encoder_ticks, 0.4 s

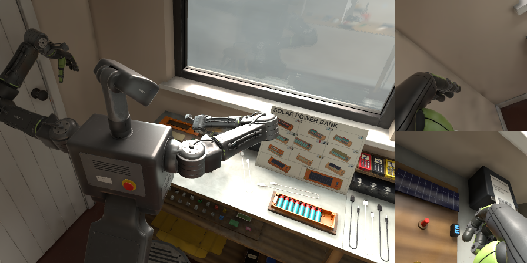R joints 92 46 -114 120 44 -85 116, 461 -221 74, 0 -1 -100, 84 -54 1, 19, tips 16 21 110, 17 68 106, 6 43 74, -10 40 65, -22 39 59. L joints 109 84 -66 102 89 -96 18, 402 446 394, 0 0 -100, -100 0 0, 96, tips 15 12 123, 21 -106 124, 4 -106 125, -13 -107 122, -28 -104 102. Torso joints 394. Base. Camera -603 -381 1006, 77 17 -62, 24 -97 3
3099,2572,750,3410,2553,1084,3368,19,16,21,110,17,68,106,6,43,74,-10,40,65,-22,39,59,3285,2999,1293,3212,3063,957,2256,96,15,12,123,21,-106,124,4,-106,125,-13,-107,122,-28,-104,102,394,0,0,2048

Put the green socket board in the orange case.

3085,2437,753,3266,2552,1232,3224,10,17,22,106,17,73,108,6,43,75,-10,40,66,-21,39,60,3289,2995,1295,3209,3063,951,2256,96,15,12,123,21,-106,124,4,-106,125,-13,-107,122,-28,-104,102,391,0,0,2048
